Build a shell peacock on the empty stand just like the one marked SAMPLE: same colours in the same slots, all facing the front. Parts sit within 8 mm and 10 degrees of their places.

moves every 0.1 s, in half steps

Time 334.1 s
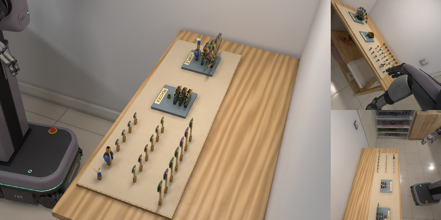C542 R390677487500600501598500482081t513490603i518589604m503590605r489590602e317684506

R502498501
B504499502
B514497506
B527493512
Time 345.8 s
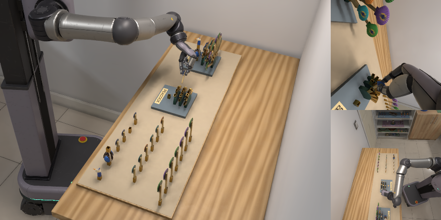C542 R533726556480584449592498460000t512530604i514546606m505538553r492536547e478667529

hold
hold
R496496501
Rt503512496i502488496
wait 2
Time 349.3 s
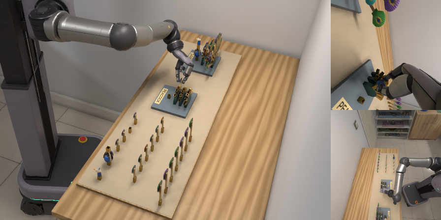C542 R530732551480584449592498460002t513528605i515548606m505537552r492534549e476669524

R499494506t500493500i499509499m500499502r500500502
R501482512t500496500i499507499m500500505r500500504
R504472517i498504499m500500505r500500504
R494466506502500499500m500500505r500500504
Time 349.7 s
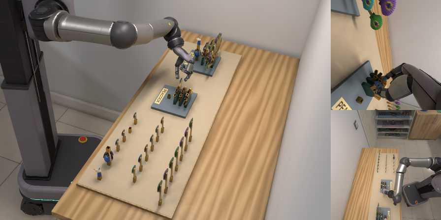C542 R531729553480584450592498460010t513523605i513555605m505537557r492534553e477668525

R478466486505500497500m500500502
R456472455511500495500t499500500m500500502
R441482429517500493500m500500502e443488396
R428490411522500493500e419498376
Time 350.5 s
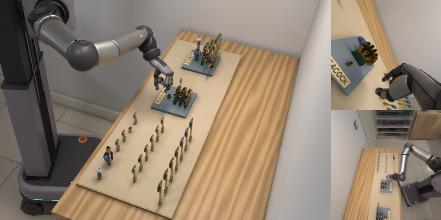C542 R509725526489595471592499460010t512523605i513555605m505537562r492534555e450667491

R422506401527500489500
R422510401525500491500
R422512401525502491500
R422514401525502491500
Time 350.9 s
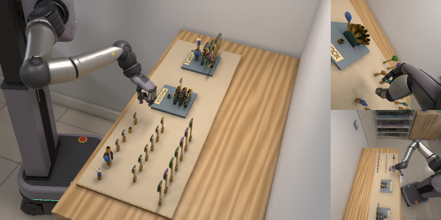C542 R495727508495599488592499460010t512523605i513555605m505537562r492534555e419675479

R423518400525500491500
R427522405523500492500
R433528410521500491500
R446538430516502494500
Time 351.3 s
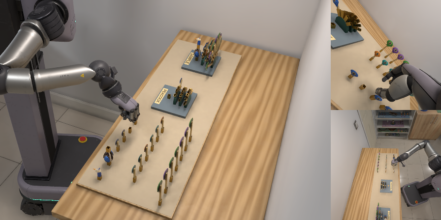C542 R483731492501600503592500460010t512523605i513555605m505537562r492534555e389685483

R463546452
R482550476
R493544490500500500500
R500528500
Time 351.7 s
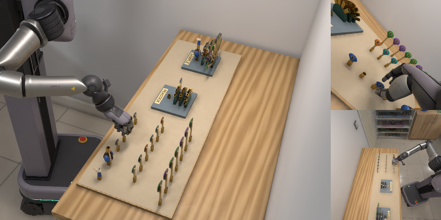C542 R479739487502600505591501460010t512523605i513555605m505537562r492534555e382687486

R501512502
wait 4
R502500503
R504500502
hold
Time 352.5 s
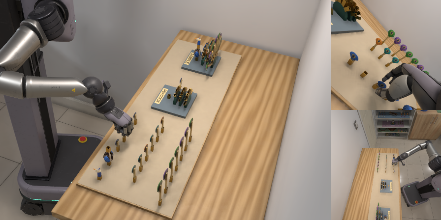C542 R479741487502600505591500460010t512523605i513555605m505537562r492534555e383687486

hold
hold
Rt500505500i500496500
R500500500t500506500i500495500
Rt500506500i500495500
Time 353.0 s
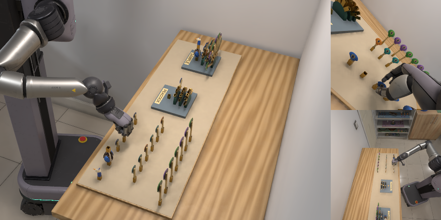C542 R479741487502600505591500460005t512527605i513553605m505537562r492534555e383687485

Rt500506500i500495500
Rt500505500i500495500
R501498502t500505500i501495500
Rt501504499i501497499
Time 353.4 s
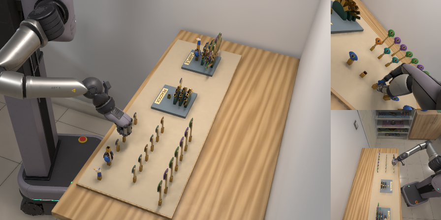C542 R479741487502600505591500460000t512531605i513549606m505537562r492534555e383687486

R501496502t501508497i501493497m500500499r500500499
R501484502t502512495i502489495m500500497r500500497
R502468503t501512495
R507452510i502488496m500500497
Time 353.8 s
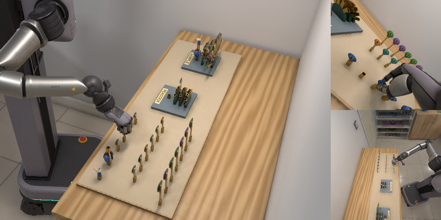C542 R479738487502600505591500460000t513532604i514548605m505537560r492534553e383687486

R516444521498500501500m500500497r500500498
R536448543497500502500r500500498
R554458567492500503500m500500497r500500498
R569466586491500504500
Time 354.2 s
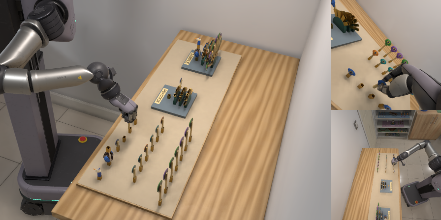C542 R485729493501600503591500460000t513532604i514548605m505537557r492534550e390685483

R577470593491500504500m500500498r500500498
R579472596491500504500m500500498
R578474599491500504500
R578476599489500502500m500501498r500501499
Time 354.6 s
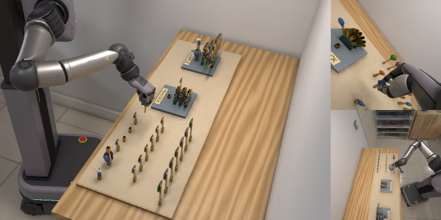C542 R497725508498600497591500459000t512532604i514548605m506537554r492534549e415676479

R578478599488500503500e650452530
R578480599489500505500e644452546
R579480601491500504500e637458560
R578480599489500502500t502512496r500501499e624460571
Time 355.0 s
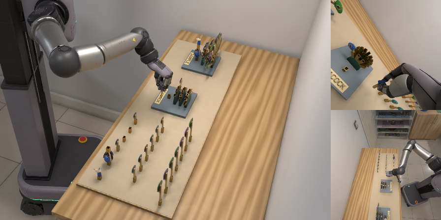C542 R513721527495599490591500459000t512532604i514548605m506538553r492535548e442667486

R573482595489500502500e613472579
R567488585492500503500
R556492573
R539504551497498499500
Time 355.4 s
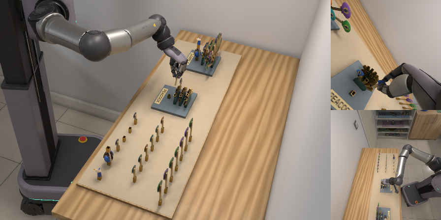C542 R526718543493599485591500459000t513532604i514548605m506538553r492536547e460662500

R523512530
R509512513
R502506506500500500500
hold
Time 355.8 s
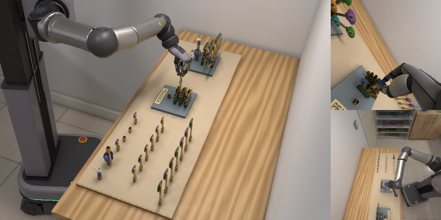C542 R529720547494598484591499460000t513532604i514548605m506538553r492536547e464663504

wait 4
R497498502
hold
hold
R498498501
hold
hold
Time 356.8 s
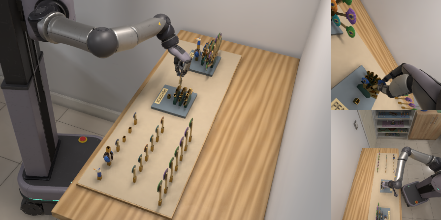C542 R529721547493598484591500459000t513532604i514548605m506538553r492536547e464663504

Rr499499502
hold
hold
Rr500499501
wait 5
R498502501
R498504501
R497508499
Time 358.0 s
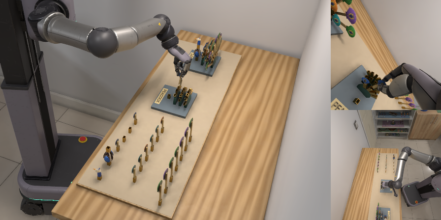C542 R529721546493598484591500459000t513532604i514548605m506538553r491534550e463663504

R497510499
R497512499
R497516499
R496520498
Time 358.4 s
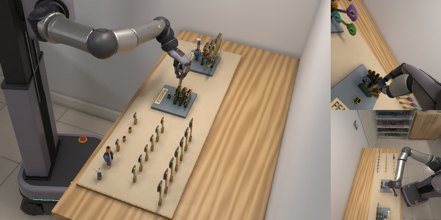C542 R528723546493599484591500459000t513532604i514548605m506538553r491534550e463664504

R495522496
R497522495
R496518498
R498510501
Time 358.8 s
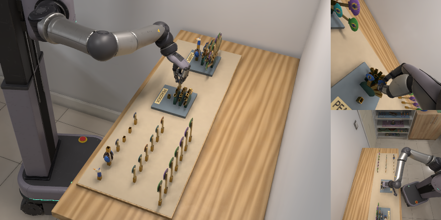C542 R528728545493598484591500459000t513532604i514548605m506538553r491534550e463665503

hold
hold
hold
R498500501t501506498i501494498
Rt501500500i500499500
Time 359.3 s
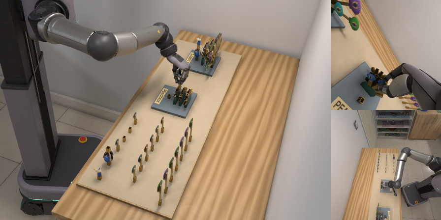C542 R528728545493598484591500459000t513532604i514548606m506538553r491534550e463665503

Rt500498500i500502500
Rt500498500i500503500
Rt500497500i500504500
R499494503t500495500i499506500m500500502r500500502
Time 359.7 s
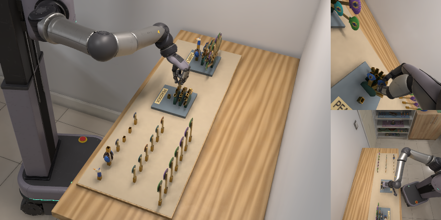C542 R528728545493598484591500459003t513529605i514551606m506538553r491534550e463665503

R501480504t500495500i499504500m500499505r500500504
R499468506m500499504r501500504e495492496
R487464492m500499505r501500503e484494484
R471470471m500500504r500500502
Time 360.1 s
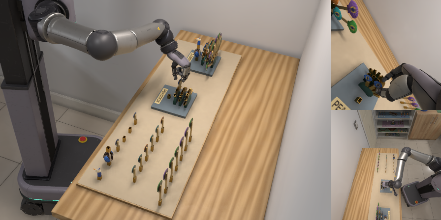C542 R528724545494599484591499460009t513524605i513555606m506537558r492534554e463664503

R451482441503500498500m500500504
R438492421506500498500r500500501
R427500409508500497500
R422506405506500498500m500500501
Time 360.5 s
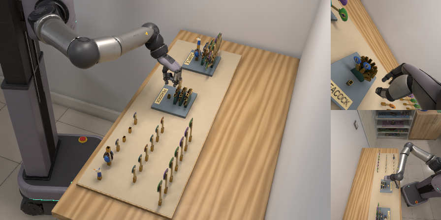C542 R518722532495599487591499460009t513524605i513555606m506537561r492534555e449665490

R421510404506500498500
R423512402506500498500
R423514402506500498500
R423514402508500497500
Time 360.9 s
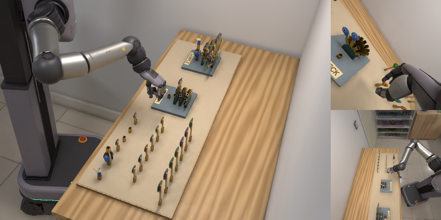C542 R504724514496600491592500460009t513524605i513555606m506537562r492534555e424673480

R423516402
R423518402506500498500
R426520403506500498500e366542520
R426522403508500497500
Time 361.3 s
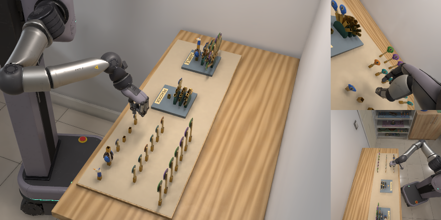C542 R490728496498600496592500460009t513524605i513555606m506537562r492534555e398683480

R428524406505502497500
R432528413505502497500
R446534430
R461540449
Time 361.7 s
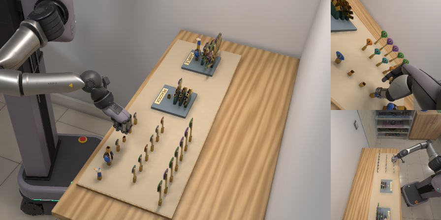C542 R479732481500600500591500460009t513524605i513555606m506537562r492534555e381687486

R479544473
R493542490
R499528498
R501512502
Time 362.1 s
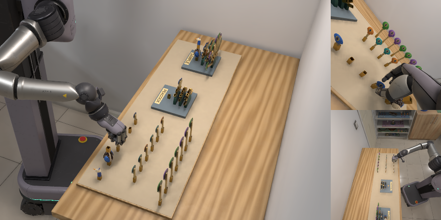C542 R475740476500600500591500460009t513524605i513555606m506537562r492534555e379687488

hold
hold
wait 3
R504500502
hold
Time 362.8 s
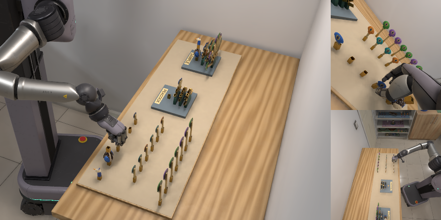C542 R475741476500600500591500459009t513524605i513555606m506537562r492534555e379687488

hold
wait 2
Rt500505500i501494500
R500500500
Rt500505500i501493500
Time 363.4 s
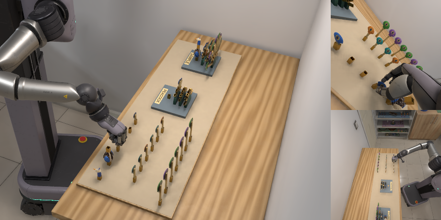C542 R475741476500600500591500460004t513527605i513551606m506537562r492534555e379687487

Rt500505500i501493500
Rt500505500i501494500
Rt500502499i500496498
Rt501506498i501492497m500500499r500500499
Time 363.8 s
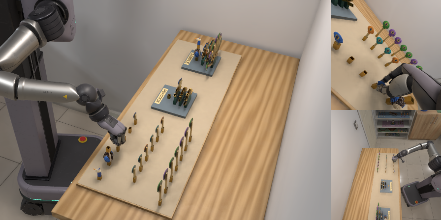C542 R475741476500600500591500459000t513529605i514547606m506537562r492534555e379687487

R501496502t501511496i501489495m500500497r500500497
R501484502t501513495i502489495
R502468503i502488496m500500497
R508452509t501512496i502488496m500500497r500500498
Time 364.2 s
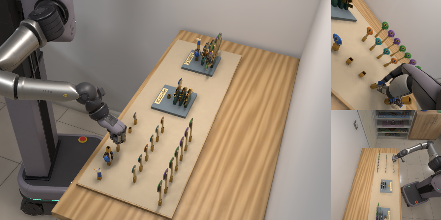C542 R475739476500600500591500459000t513531604i514546606m506537559r492534552e379687488

R516444521503500501500r500500498
R536448543504500499500m500500497r500500498
R552456564506500498500
R569464581508498497500m500500498r500500498
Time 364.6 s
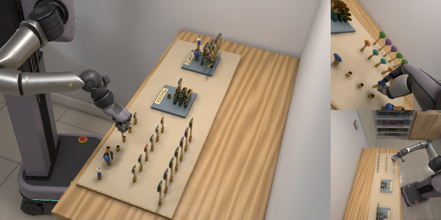C542 R479730480500600502591500459000t512530604i514546606m506537556r492534550e384686485

R574470590509500496500m500500498
R578474595511500495500
R578474595511500495500m500501498r500501499
R578476595511500495500
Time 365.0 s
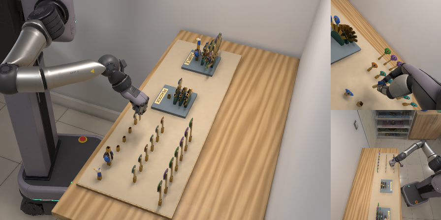C542 R494724499503600508591501459000t512530604i514546606m506537554r492534548e400682480

R578478595511500495500
R579480596511500495500
R577482598511500495500t502512496r500501499
R576482596509500496500
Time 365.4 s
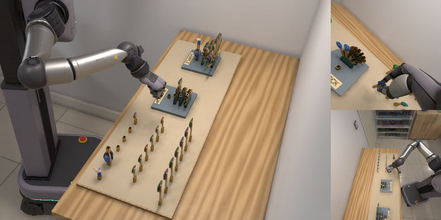C542 R509721516506599515591501459000t512530604i514546606m506538553r492535548e420674479

R574484593509500496500
R566488584509500496500
R556492573
R540502553503500498500
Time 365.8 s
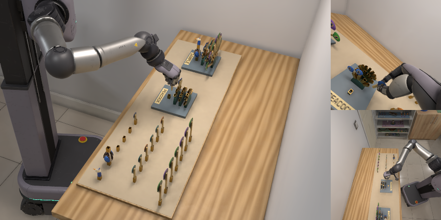C542 R521719531507598520591502459000t513530604i514546606m506538553r492536547e437667484

R525512534
R511512517
hold
hold
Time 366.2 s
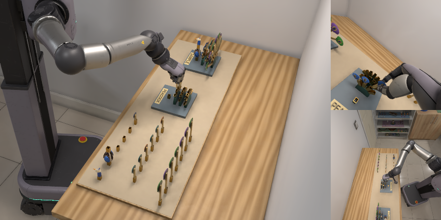C542 R525721536508597521591501459000t513530604i514546606m506538553r492536547e443666487

hold
R499500503
hold
Rr499499502
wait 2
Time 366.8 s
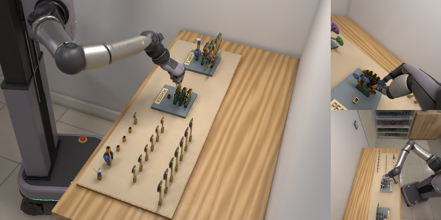C542 R525721536508597521591501459000t513530604i514546606m506538553r491535549e443667487

Rr500499501
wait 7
R498498501
R497498502
hold
hold
hold
R500502500
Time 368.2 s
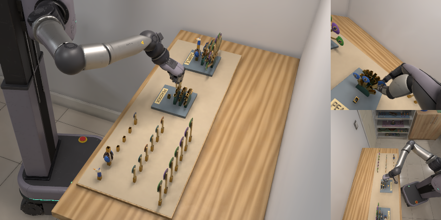C542 R524721536508597521591501459000t513530604i514546606m506538553r491534550e442667487

R502506499
R503508501
R502510503
R502512506
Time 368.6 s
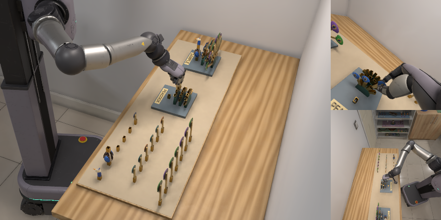C542 R525722536508597521591501459000t513530604i514546606m506538553r491534550e443667487

R500516507
R500520507
R499522506
R499522506
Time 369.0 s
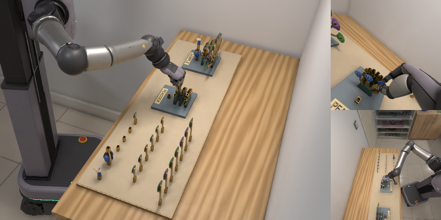C542 R525726536508598521591501459000t513530604i514546606m506538553r491534550e444668487

R500518507
hold
R499504503
hold
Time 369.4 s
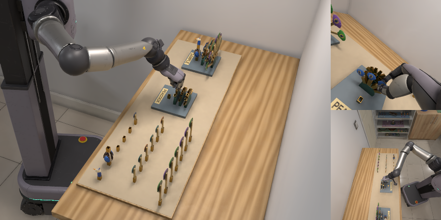C542 R525728537508597521591501459000t513530604i514546606m506538553r491534550e445668488

R498500501
hold
Rt501509497i501491497r500499501
R499500503t500503499i500497499r500499500
Rt500499500i500501500r500501500
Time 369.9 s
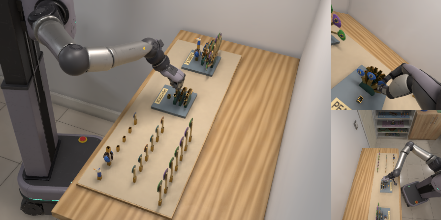C542 R525729537508597521591501459000t513530604i513547606m506538553r491533550e445668488

R499500503t500498500i500502500r500501499
Rt500497500i500503500
R498498501t500496500i499504500
R498494501t500494500i499507499m500499504r500500503
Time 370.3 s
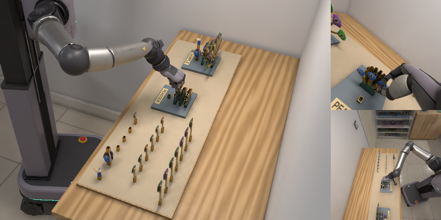C542 R525729537508597521591501459004t512527604i513550606m506538553r491534549e445668488

R499482498t500497500m500499503r500500505
R496468493m500499506
R486454486492500503500i500501500r501500503
R474446479484500506500e480490492
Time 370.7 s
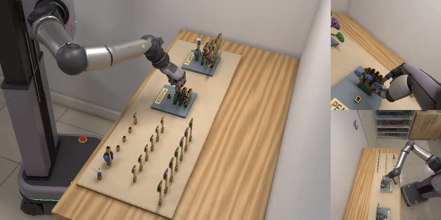C542 R524724536507598520591501459010t512524604i513555605m506536558r491534554e443667487

R458460470473500511500m499501503e475492488
R444480463467500512500m499500502r500500501e476502489
R437502460464500514500e476500489
R436516461462500516500m500500502e479504490
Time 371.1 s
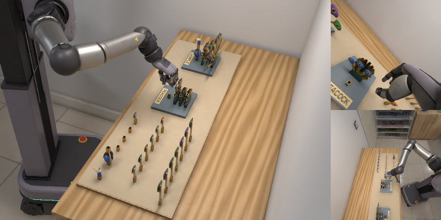C542 R515720528501600502591500459009t512524604i513555605m505536561r492534555e439666485

R434524462462500516500
R435530464462500516500
R436534466462500516500
R439538466462500516500
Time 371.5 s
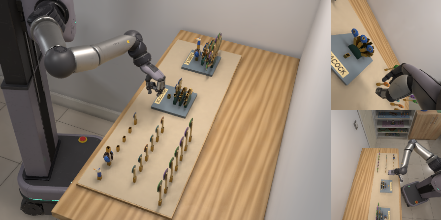C542 R503725521491597478591499459010t512524604i513555605m505537562r492534555e435668483

R439542466462500516500
R442546467464500514500
R448548470472500512500
R456550474479500509500
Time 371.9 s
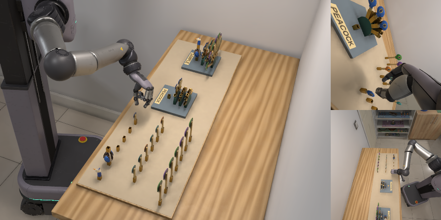C542 R493732514484590459592498460010t512524604i513555605m505537562r492534555e435670483

R471548481
R484542487
R496526493
R499512498
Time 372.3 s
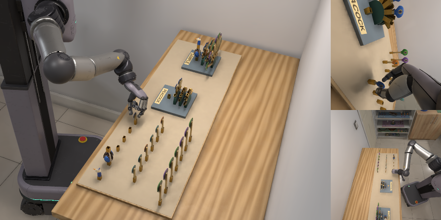C542 R488740510481587453592498460009t512524604i513555605m505537562r492534555e434672483

hold
hold
hold
R500498500t500505500i500496500
R502498499
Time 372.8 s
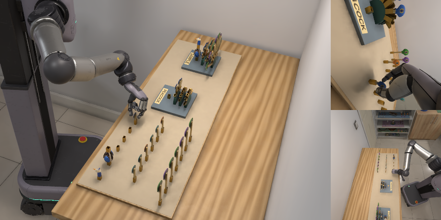C542 R488741510481587454592498460007t512526604i513553605m505537562r492534555e434673483

Rt500505500i500495500
Rt500504500i500495500
Rt500504500i501495500
Rt500504500i501495500
